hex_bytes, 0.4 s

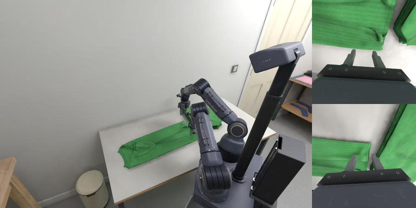R 246 884 1200, 0 100 0, 78 0 63, 47. L 308 927 982, 0 100 0, 87 0 50, 51. Base. Camera 1016, 0 55 84, 100 1 0

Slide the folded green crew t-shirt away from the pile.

7ED8D6B338078069BD8C184FAF097280F7FA824890800800800
